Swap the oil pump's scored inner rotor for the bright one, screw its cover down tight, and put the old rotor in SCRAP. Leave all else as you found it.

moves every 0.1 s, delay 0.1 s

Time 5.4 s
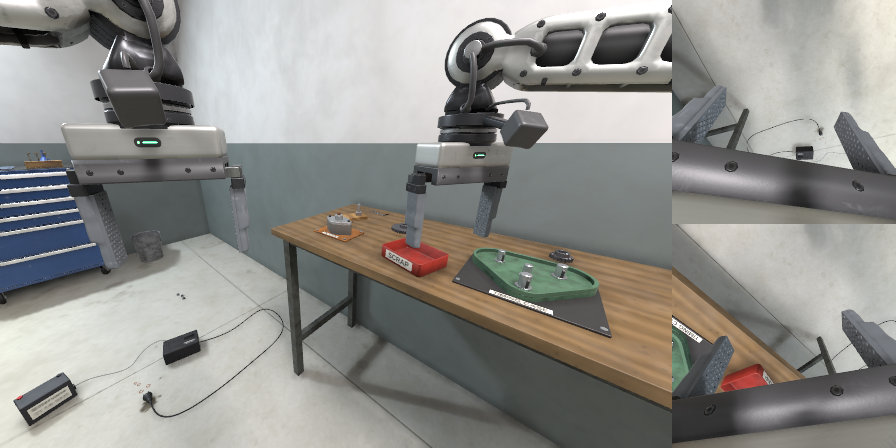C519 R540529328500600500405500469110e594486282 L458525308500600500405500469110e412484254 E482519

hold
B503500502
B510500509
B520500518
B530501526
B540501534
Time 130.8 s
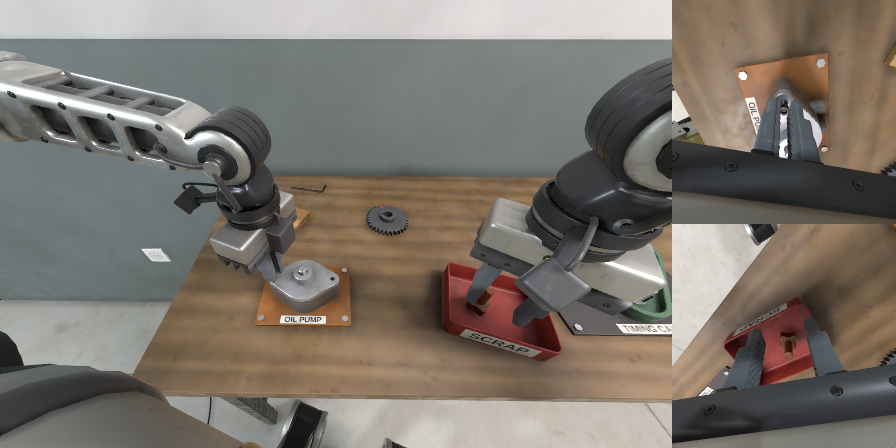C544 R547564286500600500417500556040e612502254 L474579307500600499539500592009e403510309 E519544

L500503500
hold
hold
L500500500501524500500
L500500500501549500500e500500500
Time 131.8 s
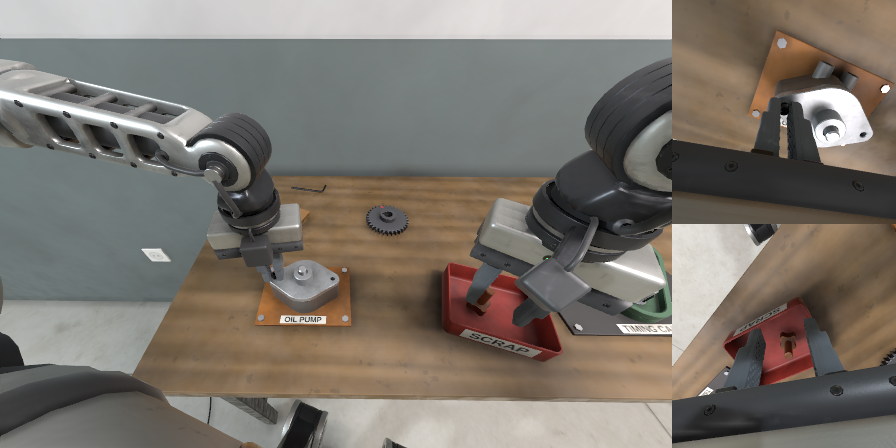C544 R547564286500600500417500556040e612502254 L474579307500600500600500493009e403512310 E519544

L500500500500559500500e500501500
L500500500500559500500
L500500500500559500500
L500500500500559500500e500502500
L501500500500559500500
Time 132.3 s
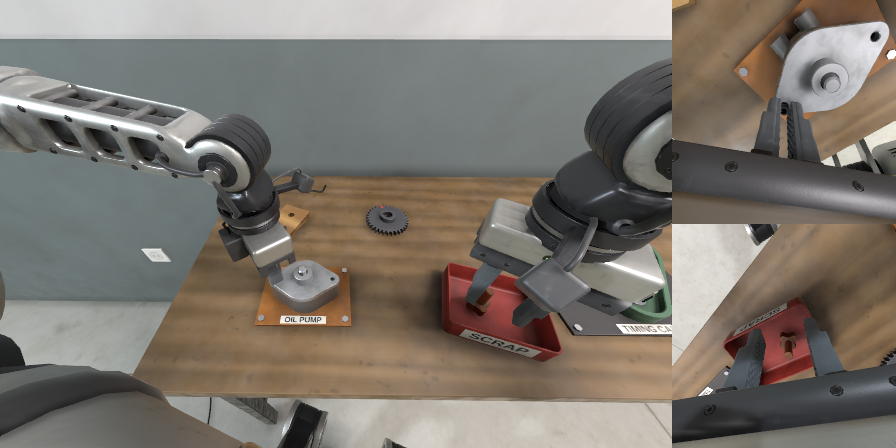C544 R547565286500600500417500556040e612502254 L474580307500600500538500408009e402513310 E519544

L501500500500559500500
L501500500500559500500e501502501
L501500500500559500500
L501500500500559500500e499499500
L501500500500559500500
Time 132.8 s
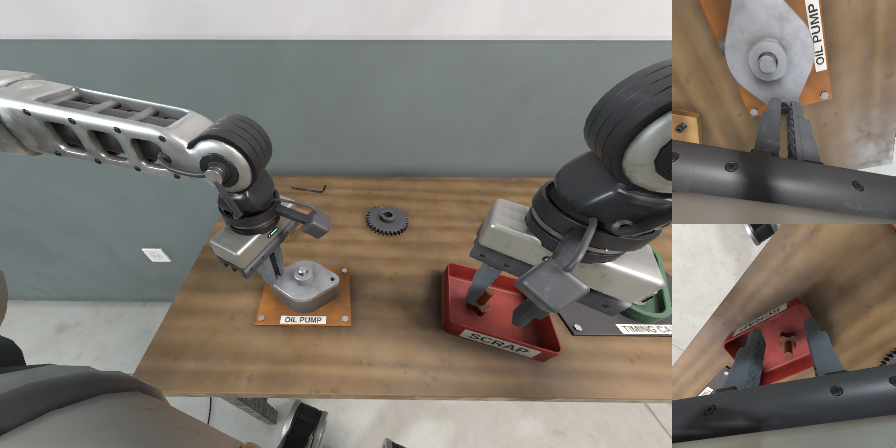C544 R547565286500600500417500556040e612502254 L474580307500600500434500425009e403514310 E519544

L501500500500559500500
L500500500500559500500
L500500500500558500500e501501500
L500500500500558500500
L500500500500559500500
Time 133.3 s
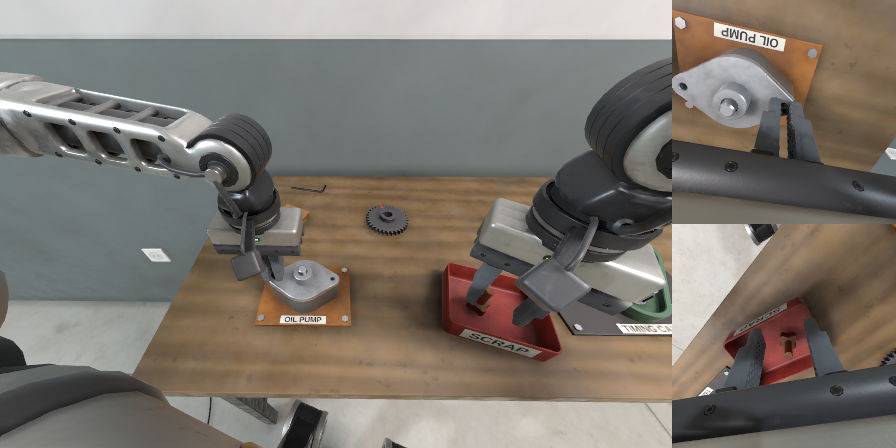C544 R547564286500600500417500556040e612502254 L474580307500600500403500525009e402515310 E519544

L500500500500559500500e500500500
L500500500500559500500
L500500500500559500500
L500500500500555500500e500501500
L500500500500534500500
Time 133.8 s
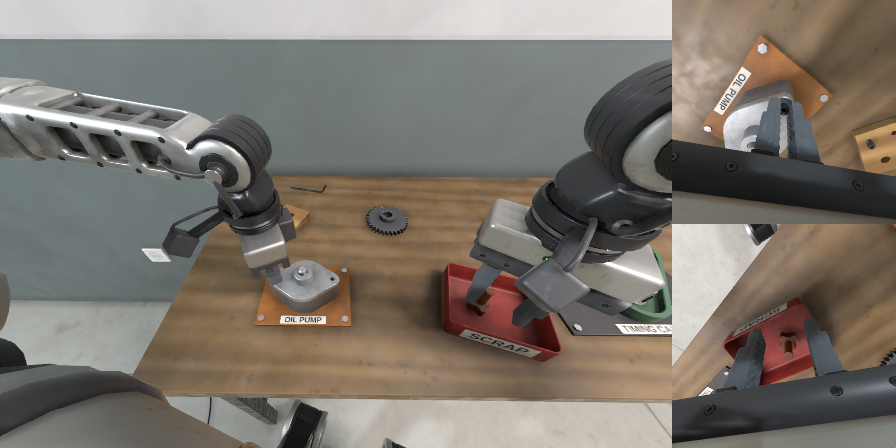C544 R547565286500600500417500556040e612502254 L474580307500600500477500597009e402516310 E519544

L500500500500512500500
hold
hold
L500500500500500500510
hold
hold
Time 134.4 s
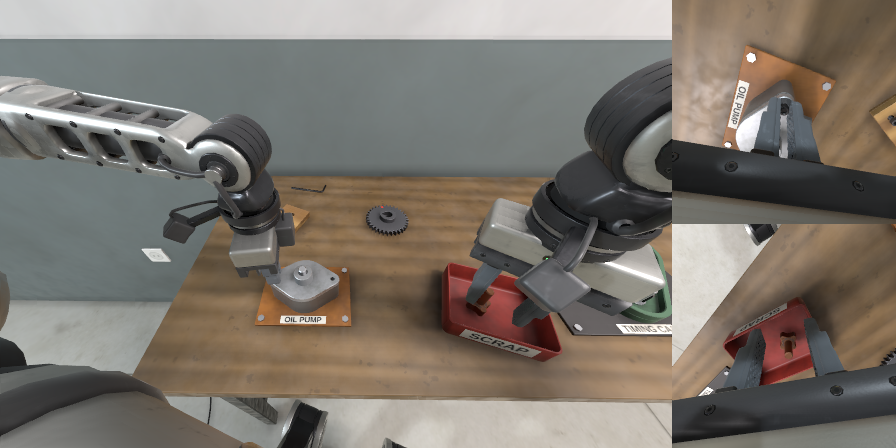C544 R547565286500600500417500556040e612502254 L474580307500600500488500599019e402516310 E519544

hold
L500499500
L500494502
L500489504500498500503
L499490509500484500500
L498494514500468500500
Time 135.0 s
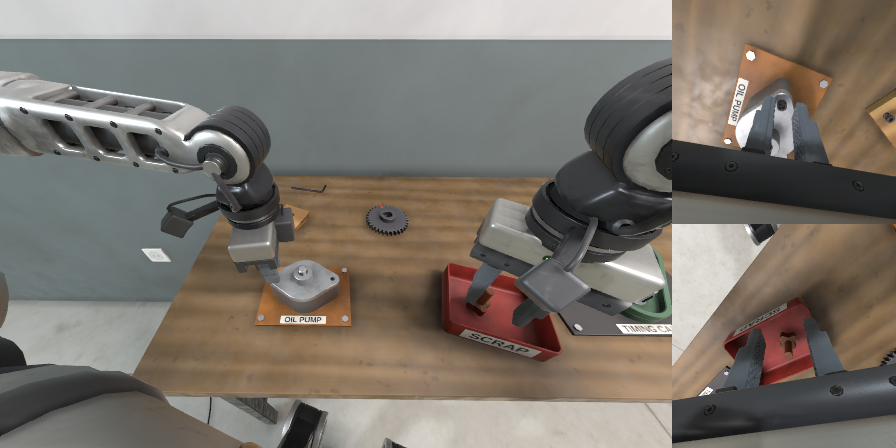C544 R547565286500600500417500556040e612502254 L474577308500600500483500599022e402515310 E519544

L498497520500458500500e498497498
L498499524500453500500e500497499
L498500525500451500500e501498500
L498500525500450500500
L498500525500451500500
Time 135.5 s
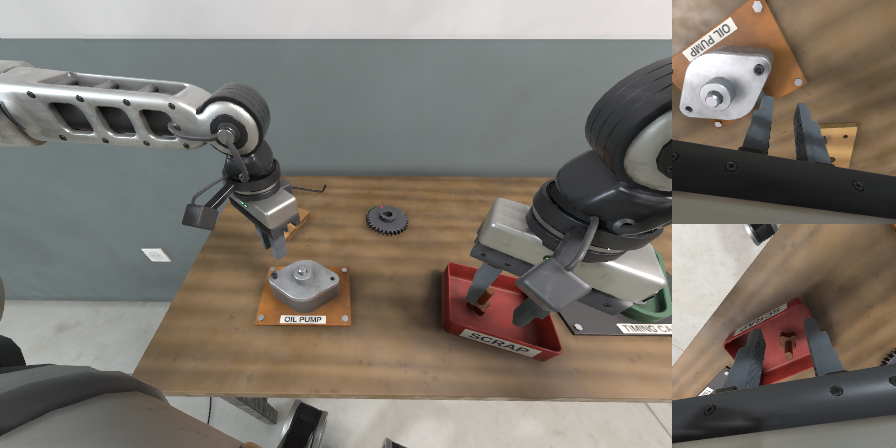C544 R547564286500600500417500556040e612502254 L473575320500600500416500554022e402514309 E519544

L497500525500451500500
L497500526500451500500e504497502
L498500525500451500500
L498500525500451500500
L498500525501451500500
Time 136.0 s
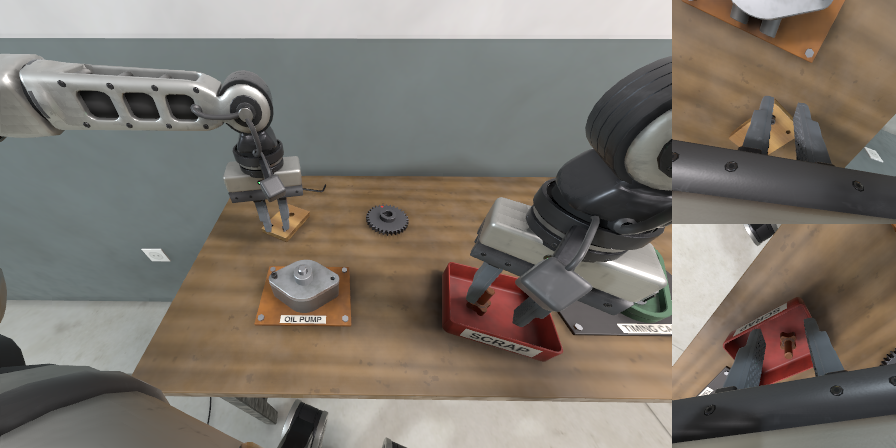C544 R547564286500600500417500556040e612502254 L471575334500600499407500464022e404514311 E519544

L498503522501451500500e507496504
L499506518500450500500
L499508513500450500500
L499510507500451500500
L499512503500453500500
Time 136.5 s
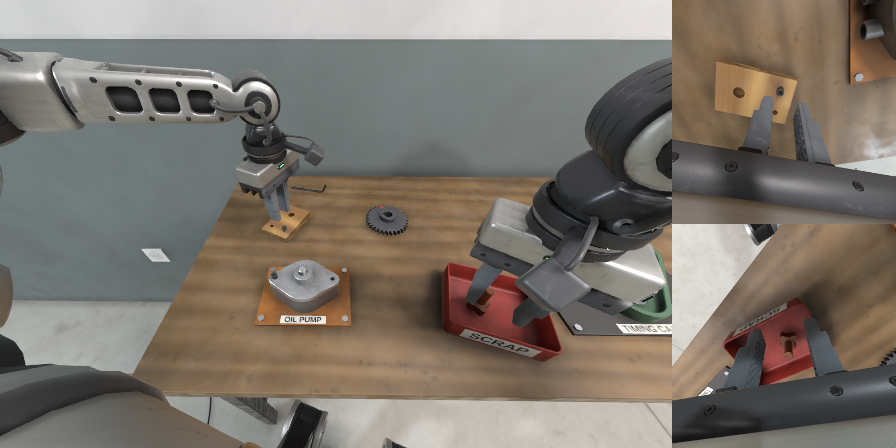C544 R547564286500600500417500556040e612502254 L471578343500600500474500404022e406514313 E519544

L500512501500457500500
L500509500501468500500
L500506500501479500500e501498500
L500503500500490500500
hold
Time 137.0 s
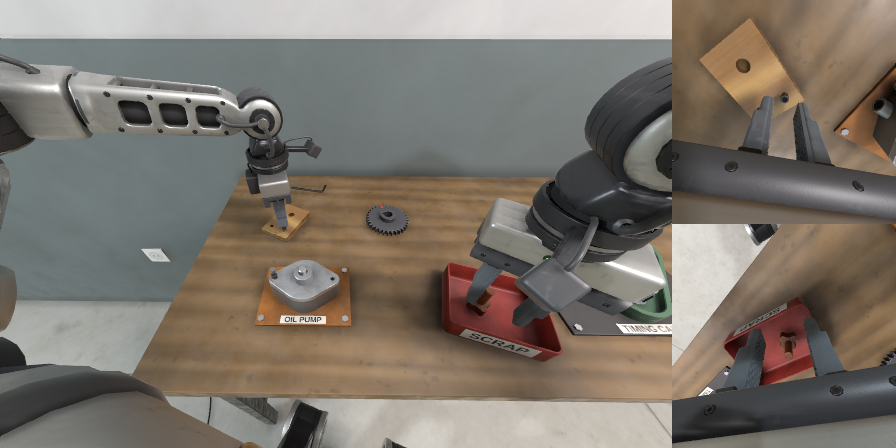C544 R547564286500600500417500556040e612502254 L470583344500600500533500406022e407514313 E519544

L500500500500500500500
hold
hold
L500504500
L500508499
L500510499
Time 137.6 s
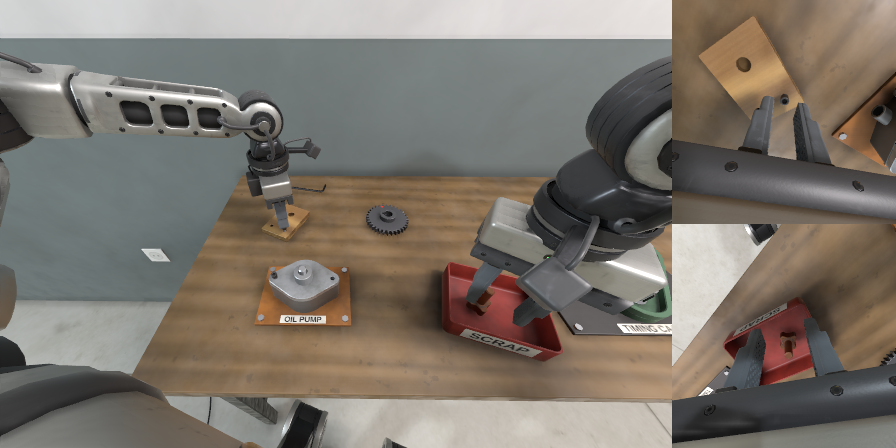C544 R547564286500600500417500556040e612502254 L471585344500600500534500406022e407515313 E519544

L500510499
L499509500
L500507500
L500504500
L500502500
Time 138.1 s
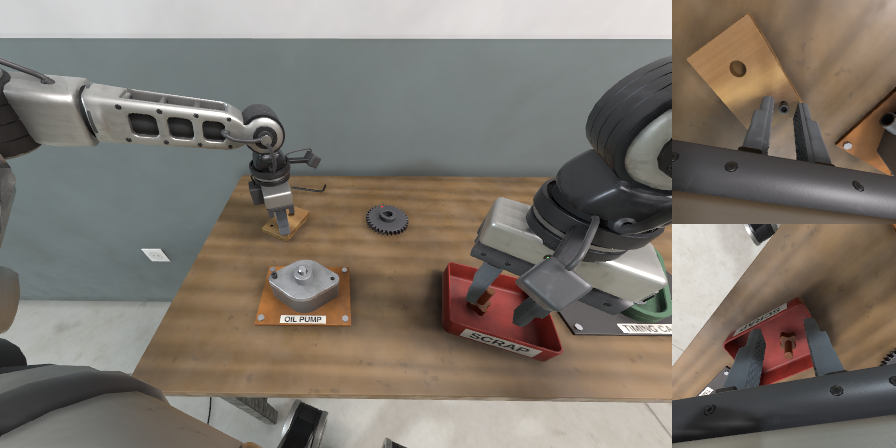C544 R547564286500600500417500556040e612502254 L470589344500600500534500406022e407516314 E519544

hold
hold
L500500500500500500478
hold
hold
hold
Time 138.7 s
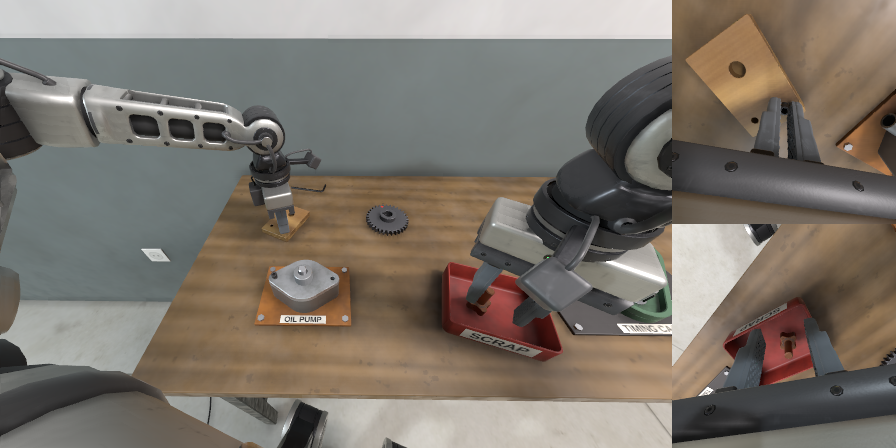C544 R547564286500600500417500556040e612502254 L470589344500600500534500406009e407516314 E519544

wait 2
L500493500
L500485500
L500478500
L500475500
L500474500
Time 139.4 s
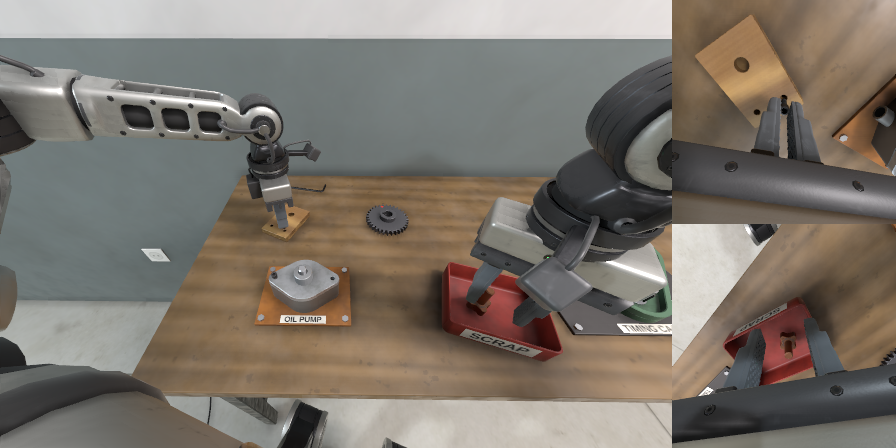C544 R547564286500600500417500556040e612502254 L470582344500600500534500406009e406514313 E519544

L500474500
L501474498500499500500
L504476494500495500500e502488498
L513484483500482500500e506487500
L522493471500468500500e510488503
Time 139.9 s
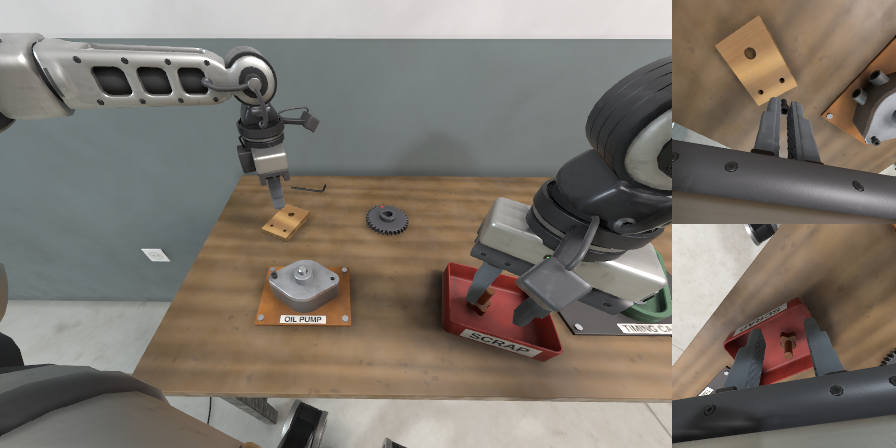C544 R547564286500600500417500556040e612502254 L472568342500600500540500409009e407508312 E519544

L528499463500459500500e515489506
L531500459499455500500e520486507
L532500457499454499500e524484507
L532500457500454499500e528482507
L531502458500453500500e533482507
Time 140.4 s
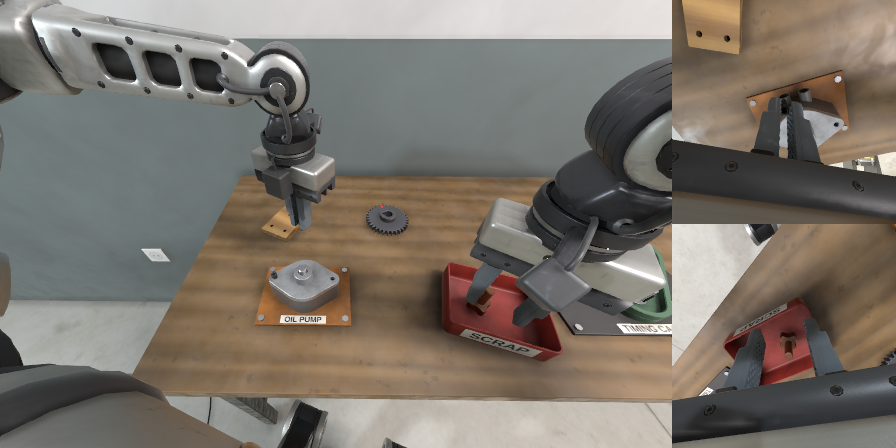C544 R547564286500600500417500556040e612502254 L488568320500600500593500464009e418500315 E519544

L528505462499452500500e535483505
L518508475499450499500e525487502
L508511489500450499500e514491500
L503513497500451499500e508495500
L501513499500455500500e507497500
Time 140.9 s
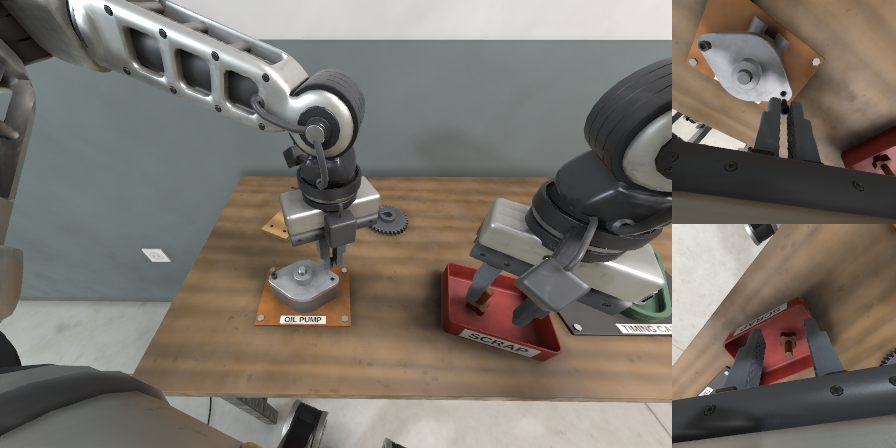C544 R547564286500600500417500556040e612502254 L498572307500600500586500552009e431494316 E519544

L500510500500466500500e505497500
L500506500500478500500
L500503500500489500500
hold
hold
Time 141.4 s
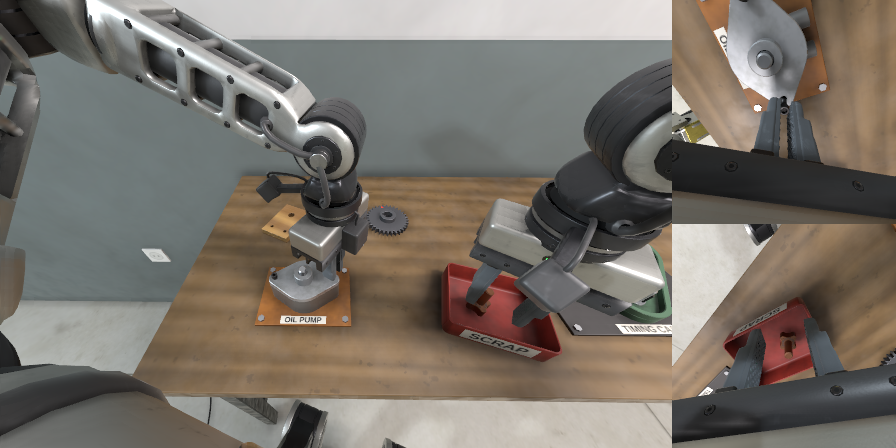C544 R547565286500600500417500556040e612502254 L498576306500600500554500584009e432493316 E519544

hold
L500502500
L500504500
L500506500
L500506500
L500506500
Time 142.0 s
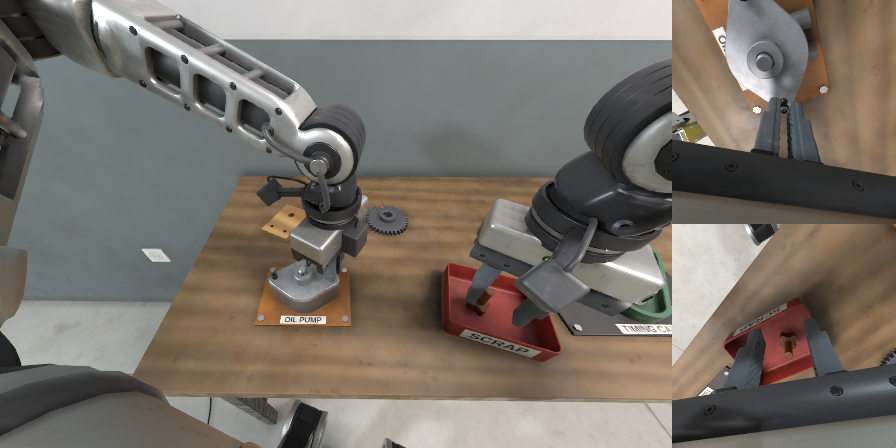C544 R547565286500600500417500556040e612502254 L498578306500600500554500584009e433494317 E519544

L500506500
hold
hold
hold
L500500501500525500500
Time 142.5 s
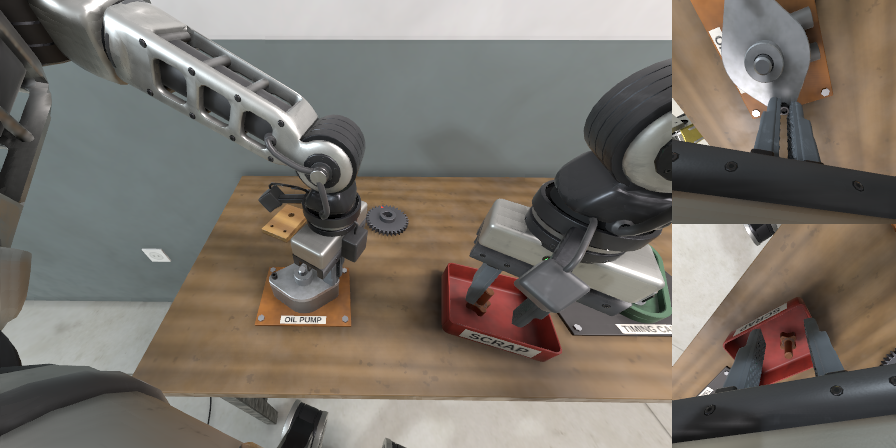C544 R547565286500600500417500556040e612502254 L498580306500600500554500584009e434495318 E519544

L500500501500549500500
L500500501500558500500e496509503
L500500501500559500500
L500500501500559500500
L501500501500559500500e498507503
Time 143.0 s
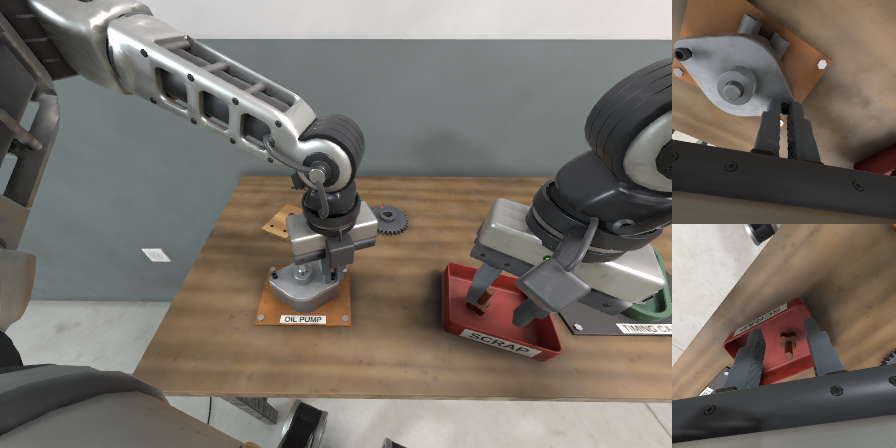C544 R547564286500600500417500556040e612502254 L498579306500600500600500508009e431500319 E519544

L501500501500559500500
L501500501500558500500
L501500501500558499500e497508502
L501500501500559499500
L502500501500559499500
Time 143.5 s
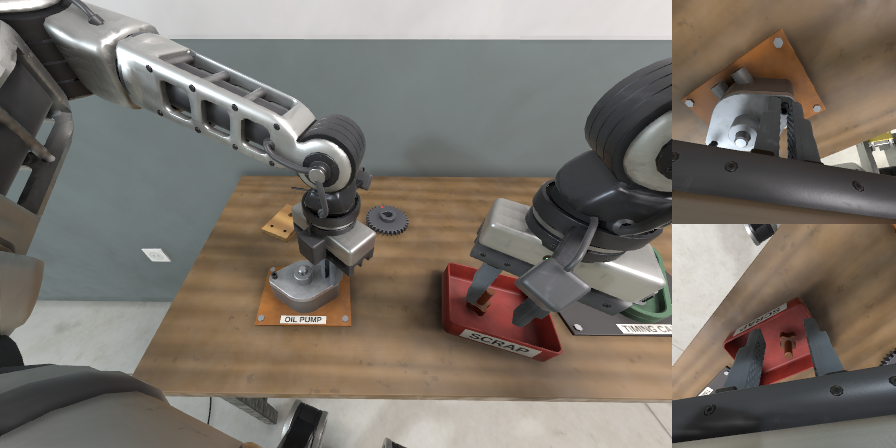C544 R547564286500600500417500556040e612502254 L498580306500600500552500415009e430504321 E519544

L502500501500559499500e499505501
L502500500500559499500
L502500500500559500500
L502500500500559499500
L502500500500559499500e499505501
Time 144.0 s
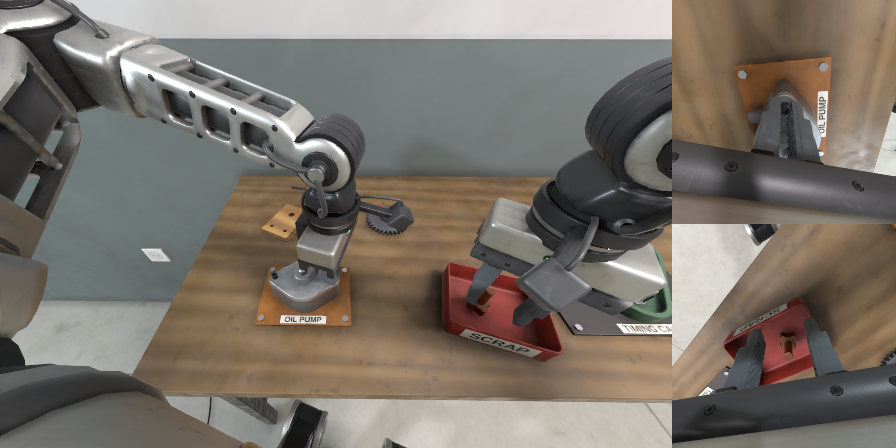C544 R547564286500600500417500556040e612502254 L498579306499600500447500415009e430507322 E519544

L502500500500559500500
L501500499500559500500
L501500499499559499500e498506501
L501500499499559500500
L501500499500559500500
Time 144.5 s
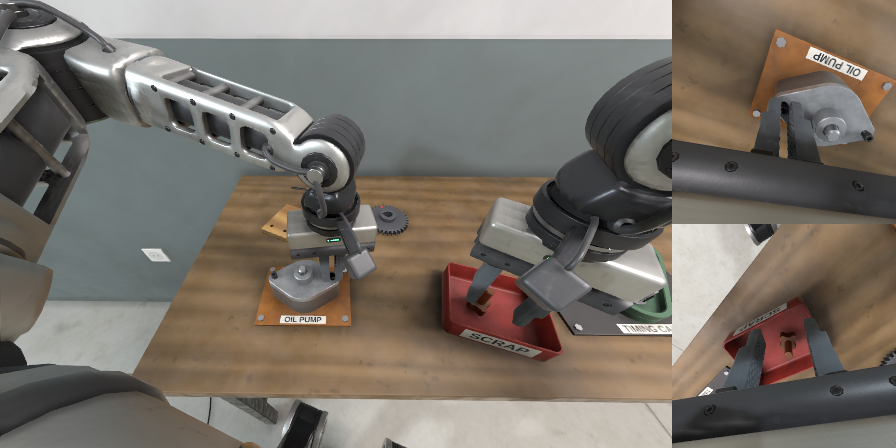C544 R547564286500600500417500556040e612502254 L498580307500600500400500510009e429510322 E519544

L501500499500559500500e500504501
L501500499500558500500
L500500499500559500500
L500500499500559500500e500503500
L500500500500555500500
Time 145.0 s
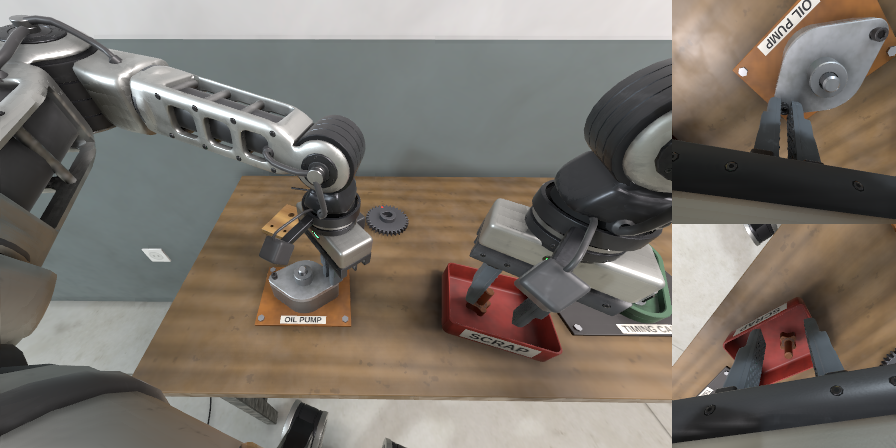C544 R547565286500600500417500556040e612502254 L498580306500600500464500593009e429513323 E519544

L500500500500534500500
L500500500500512500500
hold
hold
L500500500500475500510
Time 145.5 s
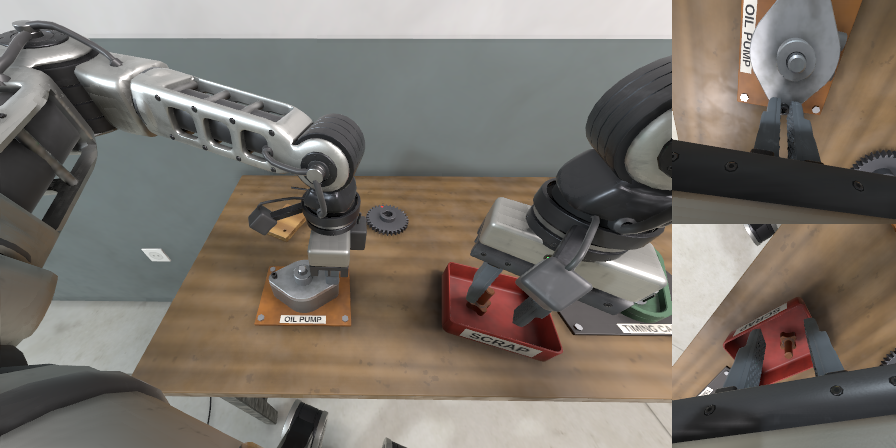C544 R547564286500600500417500556040e612502254 L498580306500600500505500600009e428513323 E519544

L500500500500451500500e502494499
L500500500500442500500
L500500500500441500500
L500500500499441500500
L500500500499441500500e501494499
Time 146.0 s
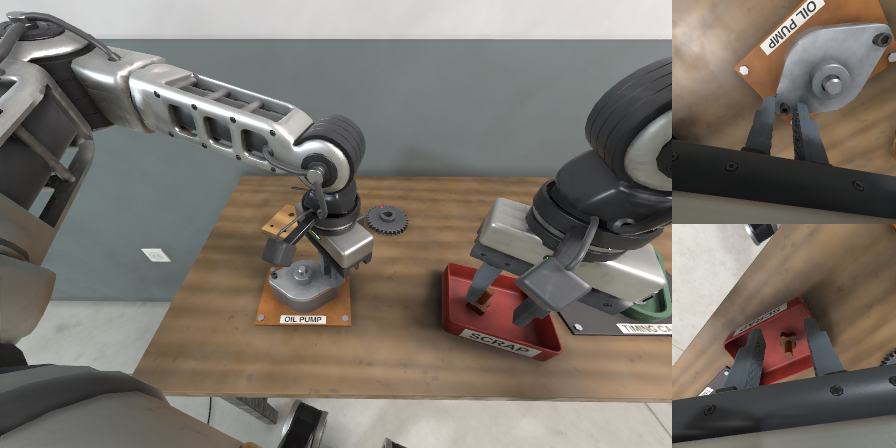C544 R547564286500600500417500556040e612502254 L498580306500600500424500565019e429512323 E519544

L500500500500441500500
L500500500500442500500
L500500500500442500500e502493498
L500500500500441500500
L500500500500441500500
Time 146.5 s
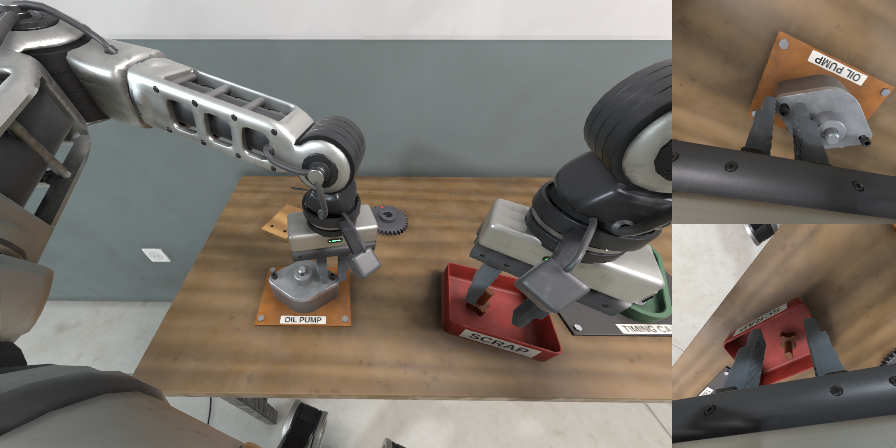C544 R547564286500600500417500556040e612502254 L498580306500600500408500461019e430508322 E519544

L500500500500441500500
L500500500500441500500e502492498
L500500500500441500500
L500500500500441500500
L499500500500442500500
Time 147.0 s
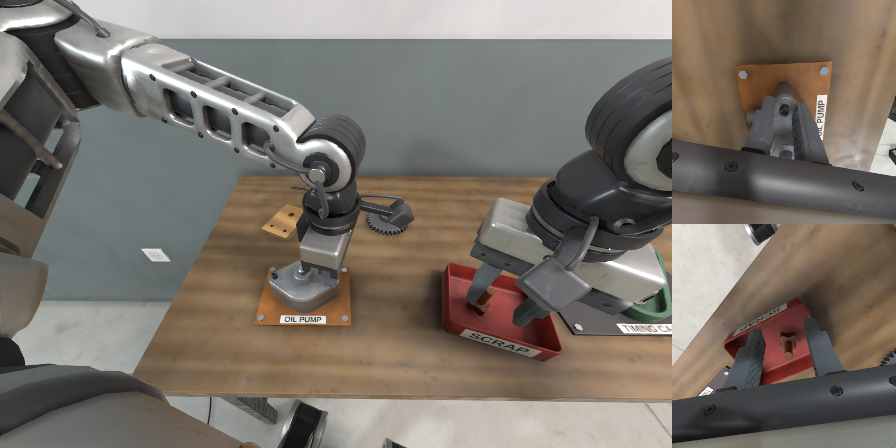C544 R547564286500600500417500556040e612502254 L498580306500600500494500400019e430505321 E519544

L500500500500442500500e502492498
L500500500500441500500
L500500500500441500500
L500500500500441500500e502492497
L500500500500441500500
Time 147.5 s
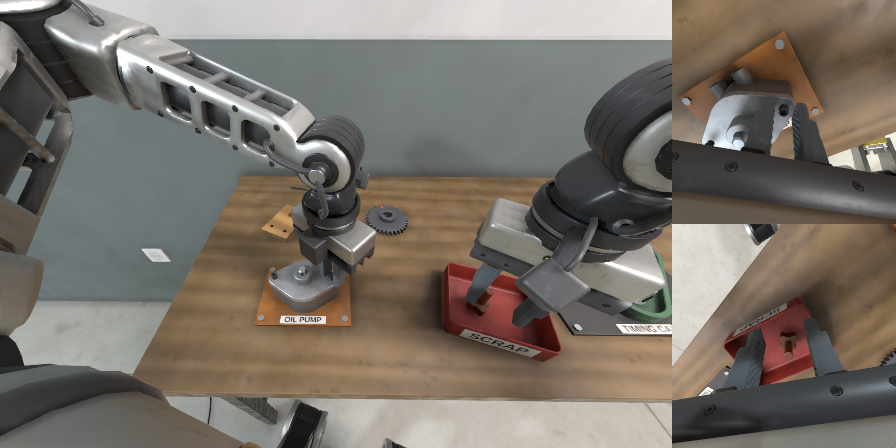C544 R547564286500600500417500556040e612502254 L498580306500600500586500449019e431501320 E519544

L500499500500441500500
L500499500500442500500e504490497
L500500500500442500500
L500500500500441500500
L500500500500449500481
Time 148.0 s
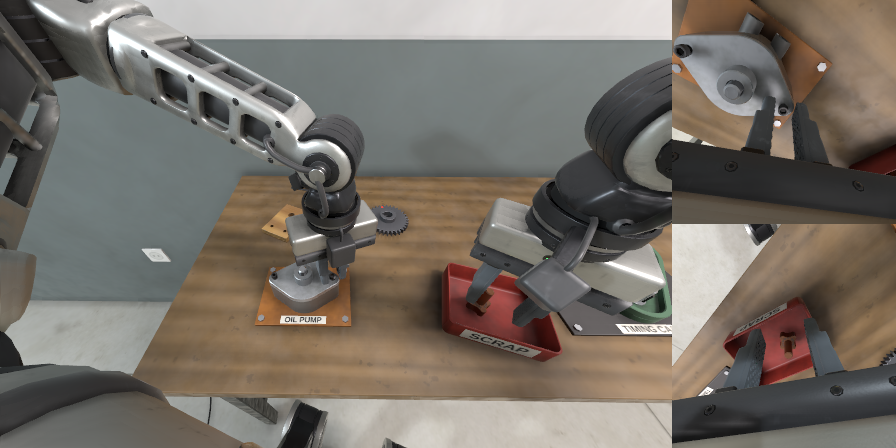C544 R547565286500600500417500556040e612502254 L498580307500600500584500554019e432497318 E519544

L500500500500490500500
L501500500500534500500e499504501
L501500500500555500500
L501500500500559500500
L501500500500560500500e499507503
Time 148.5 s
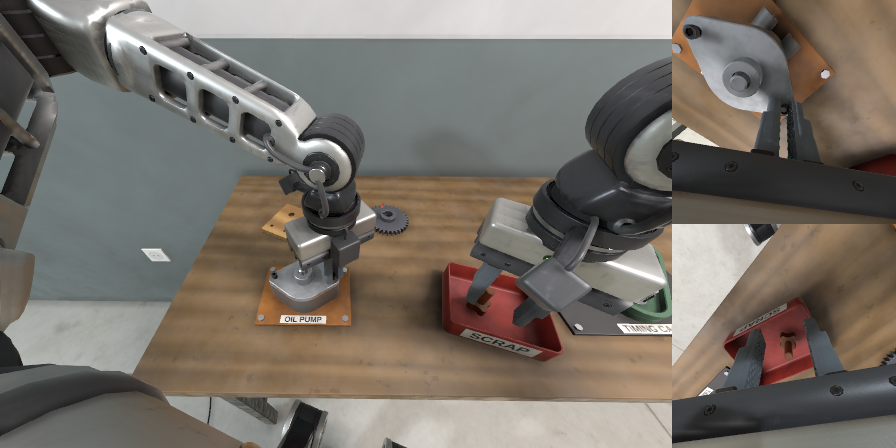C544 R547564286500600500417500556040e612502254 L498579306500600500595500530009e432499319 E519544

L501500500500559500500
L501500500500559500500
L501500500500559500500
L501500500500559500500e499506502
L501500500500559499500
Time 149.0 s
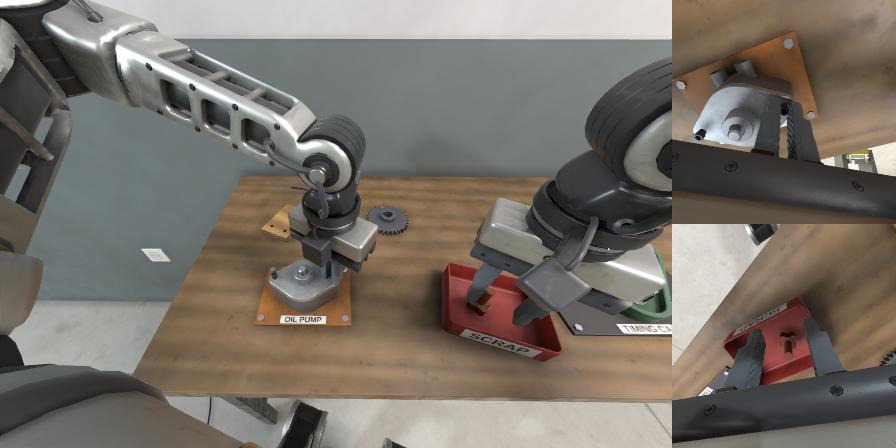C544 R547564286500600500417500556040e612502254 L498580306499600500569500428009e431503320 E519544

L501500500500559499500
L501500500500559500500
L501500500500559500500e501504501
L501500500500559500500
L501500500500559500500
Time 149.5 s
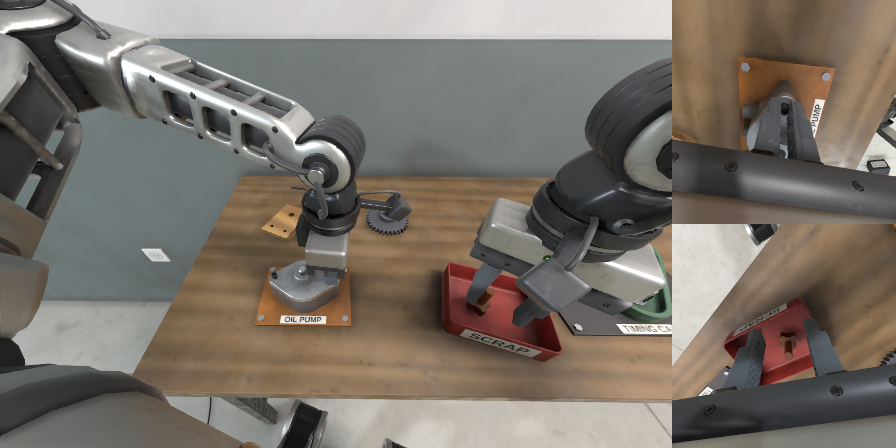C544 R547564286500600500417500556040e612502254 L498580306500600500466500406009e430506321 E519544

L501500500499559500500
L501500500499558500500e499505501
L501500500500558500500
L501500500500559500500
L501500500500559500500e500503501
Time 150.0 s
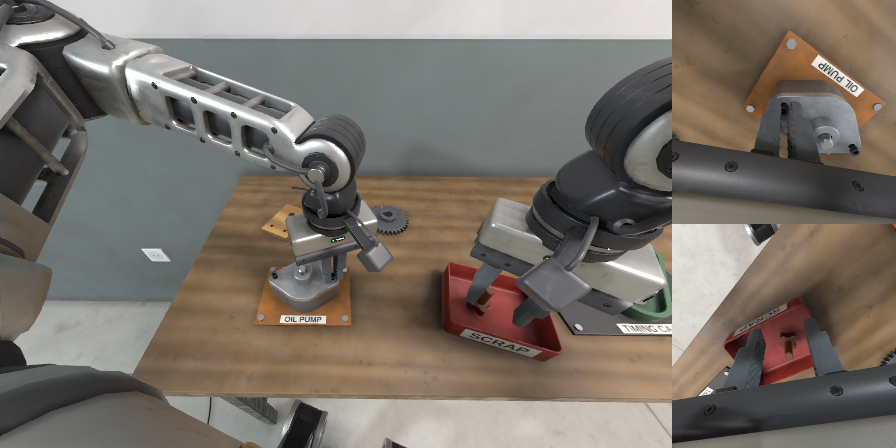C544 R547564286500600500417500556040e612502254 L498580306500600500401500488009e429510322 E519544

L501500500500559500500
L501500500500559500500
L501500500500559500500
L501500500500559500500e499504501
L501500500500559500500
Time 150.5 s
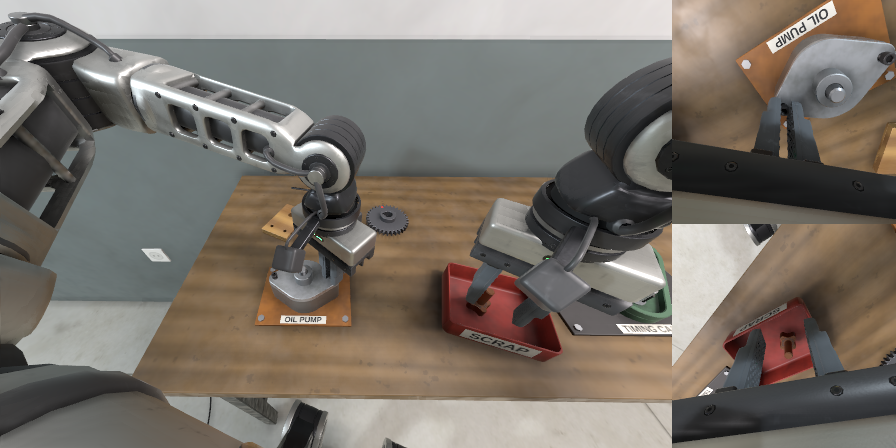C544 R547564286500600500417500556040e612502254 L498580306500600500445500583009e429513323 E519544

L501500500500555500500
L501500500500534500500
L501500500500512500500
hold
hold
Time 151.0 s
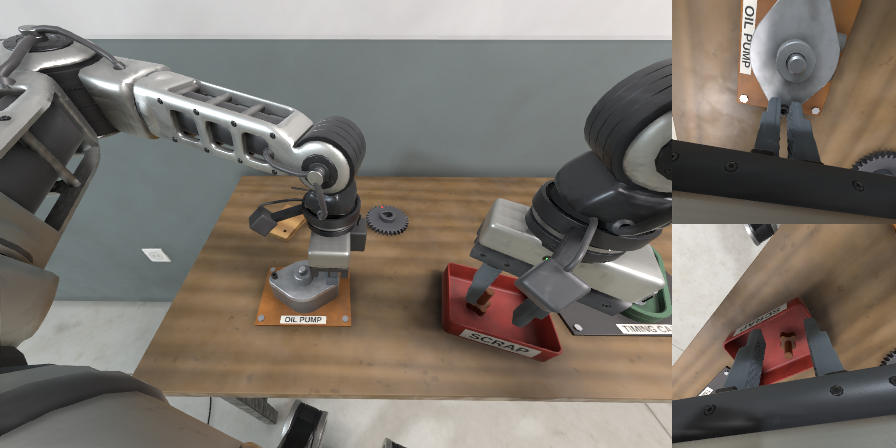C544 R547565286500600500417500556040e612502254 L498580306500600500506500600009e429514323 E519544

L501500500500475499510e499496499
L501500500500450499500
L500500500499441500500e500495499
L500500500499441500500
L500500500500441500500
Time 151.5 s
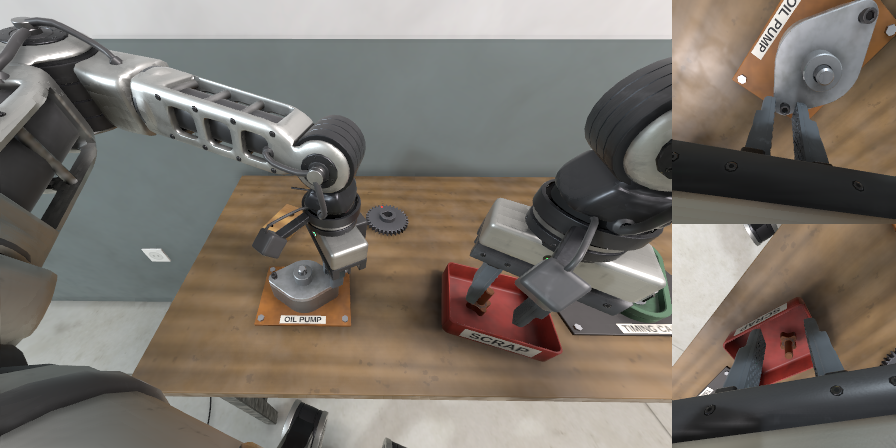C544 R547564286500600500417500556040e612502254 L498580306500600500441500580019e429512323 E519544

L500500500500442500500e501494499
L499500500500442500500
L500500500500441500500
L500500500500441500500e501494499
L500500500500441500500
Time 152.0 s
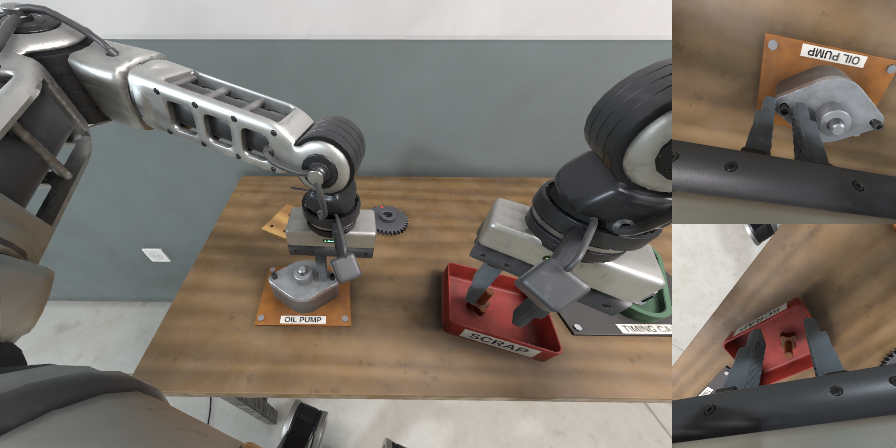C544 R547565286500600500417500556040e612502254 L498580306500600500401500483019e430509322 E519544

L500500500500441500500
L500500500500441499500e499494498
L500500500500441499500
L500500500500441500500
L500500500500442500500e502492498
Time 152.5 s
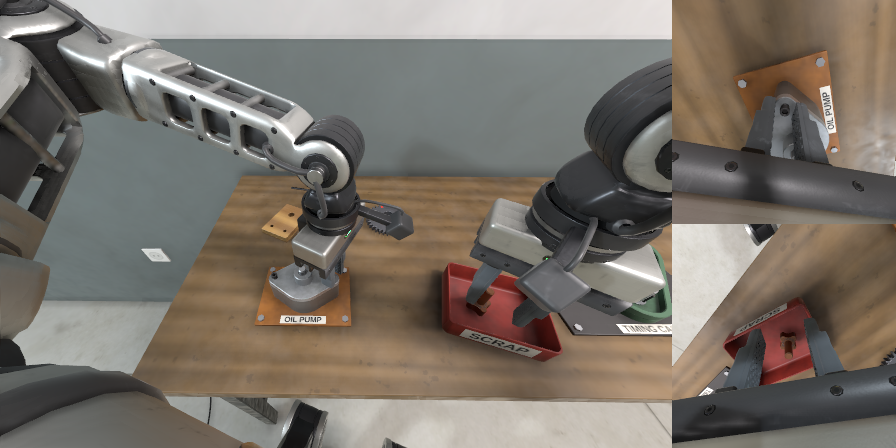C544 R547564286500600500417500556040e612502254 L498580306500600500471500404019e430507322 E519544

L500500500500442500500
L500500500500441500500
L500500500500441500500e502492498
L500500500500441500500
L500500499500441500500
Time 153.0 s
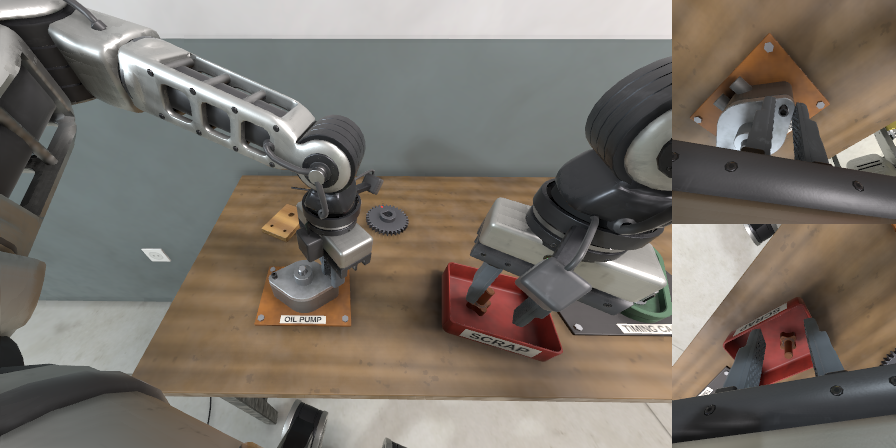C544 R547564286500600500417500556040e612502254 L498580306500600500573500431019e431502320 E519544

L500500500500441500500e502491497
L500500500500441500500
L500499500500441500500
L500500500500442500500
L500500500500442500500e504488496
